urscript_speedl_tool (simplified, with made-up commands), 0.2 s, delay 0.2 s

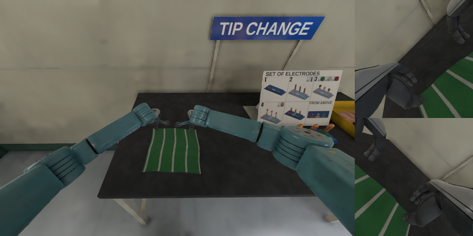R 73 499 474, 0 99 11, 1 -11 99, 36, tips 15 22 124, 21 74 126, 4 74 125. L -109 499 483, 0 99 11, -1 11 -99, 37, tips 15 -22 124, 21 -74 125, 4 -74 125. Base. Head 0 43. Camera 536, 0 68 73, 100 0 0

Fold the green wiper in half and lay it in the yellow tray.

right: speedl(in_tool([-0.008, -0.170, 0.002, 0.14, 0.00, 0.04]), a=5)
right: rq_move(150)
right: set_thumb([0.000, 0.000, 0.000])
right: set_index([0.000, 0.000, 0.000])
right: set_middle([0.000, 0.000, 0.000])
left: speedl(in_tool([0.007, 0.179, -0.001, -0.16, 0.01, 0.03]), a=5)
left: rq_move(151)
left: set_thumb([0.000, 0.000, 0.000])
left: set_index([0.000, 0.000, 0.000])
left: set_middle([0.000, 0.000, 0.000])
set_base([0.000, 0.000, 0.00])
set_head([0.00, 0.00])
